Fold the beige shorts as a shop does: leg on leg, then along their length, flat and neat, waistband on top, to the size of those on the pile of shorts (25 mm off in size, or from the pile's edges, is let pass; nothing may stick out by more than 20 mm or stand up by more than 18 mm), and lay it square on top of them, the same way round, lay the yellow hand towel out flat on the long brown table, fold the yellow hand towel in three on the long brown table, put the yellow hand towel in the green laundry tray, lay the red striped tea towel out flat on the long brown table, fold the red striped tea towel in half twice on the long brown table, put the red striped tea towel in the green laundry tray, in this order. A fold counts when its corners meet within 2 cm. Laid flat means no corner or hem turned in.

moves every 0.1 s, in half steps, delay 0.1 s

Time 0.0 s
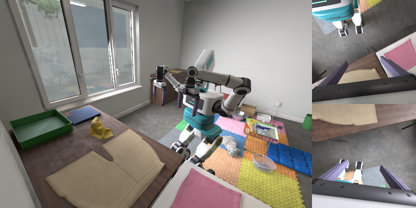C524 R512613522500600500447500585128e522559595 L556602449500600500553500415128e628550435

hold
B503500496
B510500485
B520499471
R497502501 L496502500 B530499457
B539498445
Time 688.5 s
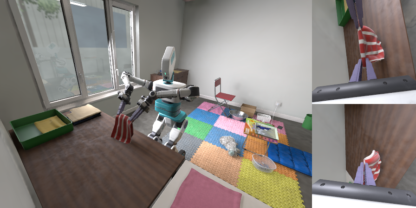C524 R429636489478566428542573554005e420580608 L458636467436566460542573554014e573577479

R529538537 L529538535
R526540538503500499500 L528540534503500497500
R525546535 L526544532
R522550532 L523548530
R521550529 L523552528e493516495
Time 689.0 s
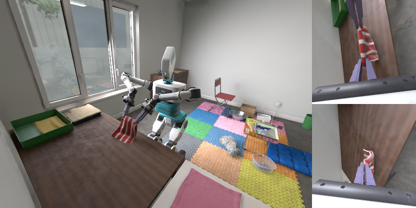C524 R437647499479567429542572555005e418584612 L465647477437567461542572555014e575580477

R521550529 L523550528
R521550529e494522500 L523548528
R521550529e494522498 L522550526
R517544524 L517544522
R512538518 L514538518
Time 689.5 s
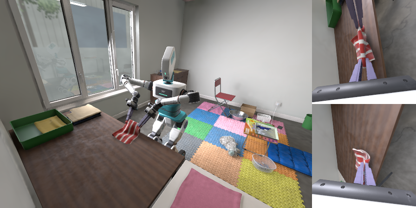C524 R443660507479567429542572555005e416591612 L471660484437567461542572555014e573586475

R511534517 L513536516
R511534517 L512534513
R511534515 L512534513
R509534514 L512534513
R508528514 L510528513e487516501
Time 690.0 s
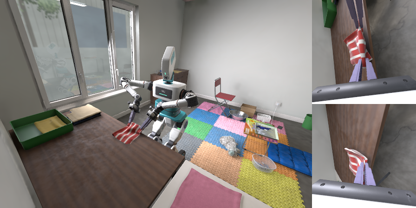C524 R446670511479567429542572555005e414597612 L475670489437567461542572555014e571593473

R508522512 L509522510
R506520511e500506496 L510520508
R507520509 L508518507
L505512504
R500506504
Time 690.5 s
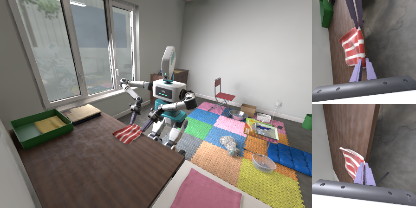C524 R448676514479567429542572555005e414601611 L477676492437567461542572555014e569597473

R499506504503500499505
R499506502 L500500500
hold
R499504502
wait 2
R497506501503500499510 L501502498500498500506
R496506499503500499516 L499502497500498500510
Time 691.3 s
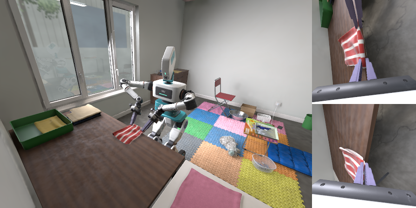C524 R448676514478567429542572555005e414601611 L477677492437567461542572555014e569597473

R497502497 L497502497500500500508
R500500496500500500511 L497502497501502498519
R500502496 L497502497
R497502497501500498512 L495500496500500500520
R497502497 L497502497
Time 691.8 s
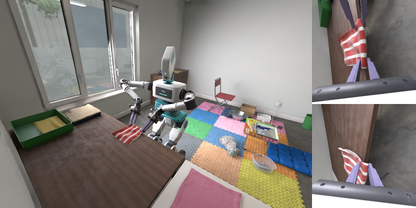C524 R448677513479567429543572555032e414602610 L477677491438568461543571556024e569597473

R497502497500500500511 L497502497500500500533
R499502497502500501500 L497502497
R500502496503500499504 L501502496503500499500
R504502491 L523502490503500497500
R511502487499498497505 L547500479505500498500
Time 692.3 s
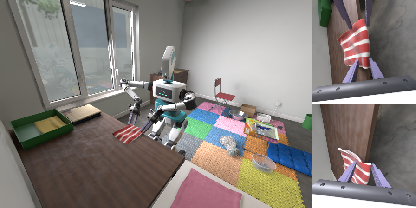C524 R447678512479569430543570556059e414601610 L476678490438568462543571556050e569598473

R515502484500496496500 L556500477506500496500e567486494
R515502482500496496500 L556498477506500496500
R523502479497496497500 L557494475506502496500e589504498
R534502474495496496500 L558490471507502498500e602510503
R537500471495494496500 L557488469507502498500e599506510
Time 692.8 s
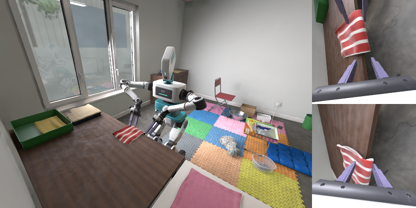C524 R451679508484569429544570557064e415602605 L490677484440572466546566559055e589596471

R535498471495494496500 L555486470507502498500e599514517
R537498471495494496500 L556486470507502498500e600524524
R534500472496494499489 L555486470507502498500e592522529
R521496485496498499500 L541486477506504500500e568508529
R510494497496500500478 L525486484506504500500e545500522
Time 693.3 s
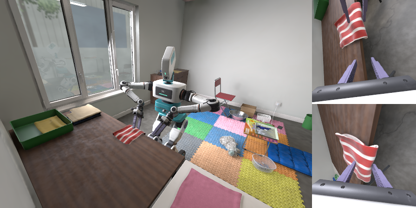C524 R461678500489566426543571556064e417605596 L506673476440575472548561563055e616601476

R502496505 L520486488507504498500
R502496505497500501490 L520486488509504499500
R503494503497500501500 L520486488508502501500
R503494503499500502497 L517486489506502500500
R501496503499500502500 L511492494
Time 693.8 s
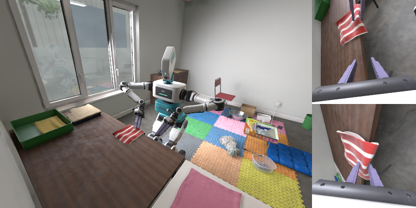C524 R463677500489564424542573554029e417605596 L513669472439577480550557566055e628601483

hold
hold
hold
R498504499500500500515
R497508497500500500528
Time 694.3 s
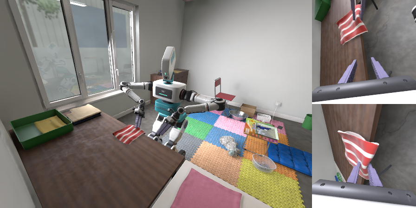C524 R463676500489563423542573554029e417605596 L514668471439577481550556566055e629601483

R497510497
R499510497503500499540
R497510497
R496508494501500498514
R495504492500500500500
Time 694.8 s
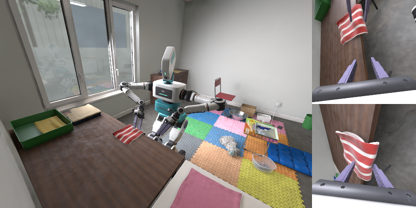C524 R462679499489564424543572555075e417607596 L514668471439577481550556566055e629601483

R490500487499500502505e502494494
R489500485e502492494
R490500487497500501488
R496494494
R502490501497500501477
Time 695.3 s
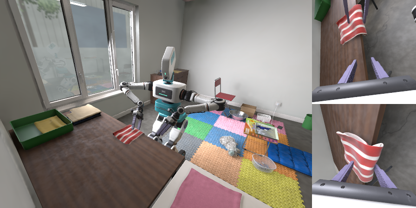C524 R460679496488563424542573554080e417606595 L514669471439577481550556566055e629602483

R504488506
R504488506497500501471
R504490506
R502494505500500500493
R503494503
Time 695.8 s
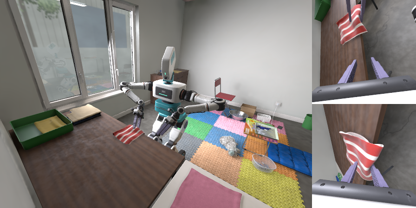C524 R461676498488562422541574553043e417606596 L514668471439577481550556566055e629602483

R505494504500500500493
R505494504
R503494503
hold
hold
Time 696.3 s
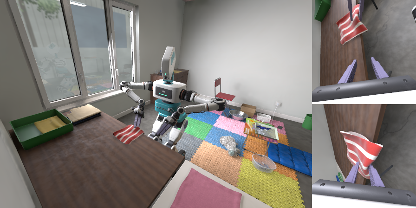C524 R462675499488562423541574553036e417605596 L514668471439577481550556566055e629602483

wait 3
R506498511502500501512
R515494521502500501524
R520492525501500498500e499492504
R517496524501500498540
R508508512503500499531
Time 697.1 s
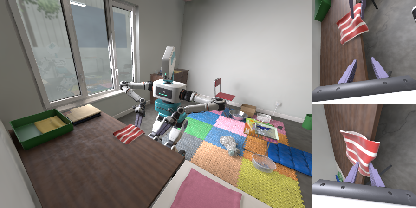C524 R465674502488563423541574554049e417604597 L514668471439577481550556566055e629602483

R500520500502500501530
R496526494500500500500
R494524493500500500512
R490518487
R486512480497500501513
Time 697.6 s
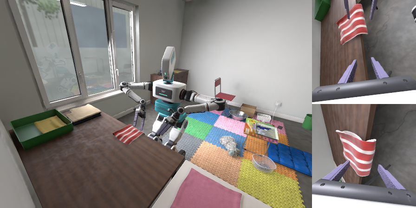C524 R465678503488563424542573554112e417607596 L514668471439577481550556566055e629601483

R485512477
R483510478
R483504478e501496496
R483500478e502490494
R483498476e502494494
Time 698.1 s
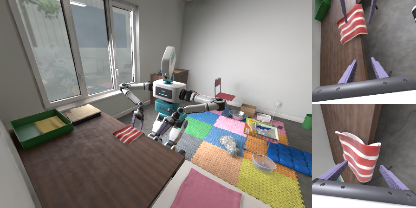C524 R460681497488563423541574553125e417609595 L514668471439577481550556566055e629601483

R485496479500500500490e501494496
R491494490e501492498
R500492500499500502480e500494500
R503490503e500492500
R504490506500500500466
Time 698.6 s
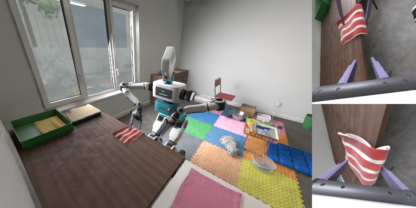C524 R457680493488562423541574553124e418607594 L514668471439577481550556566055e629602483

R507490509
R510490513500500500485
R511490515
R509490514500500500489
R509492510
